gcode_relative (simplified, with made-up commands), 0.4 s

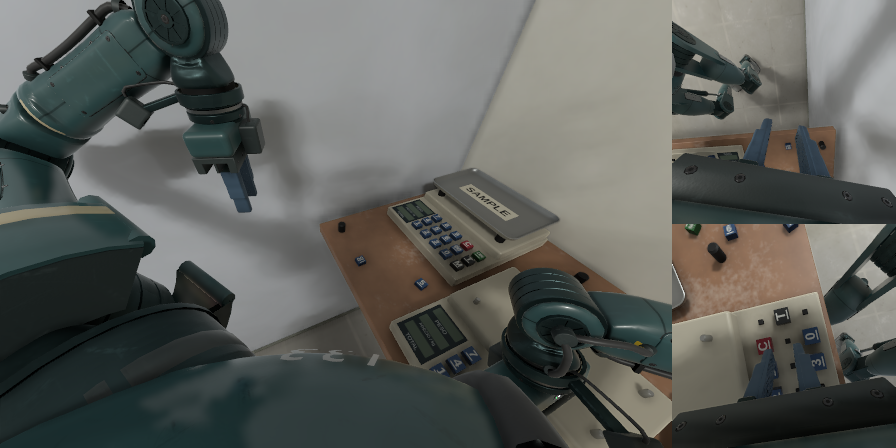R 255 -151 88, -24 -34 -91, -82 57 0, 25. L 259 320 279, -1 -1 -100, 80 60 -2, 32. Base. Camera 98 45 495, 60 39 -70, 55 -84 0

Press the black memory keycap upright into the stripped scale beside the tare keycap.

T1 G91 G1 X-4.1 Y-0.3 Z1.4
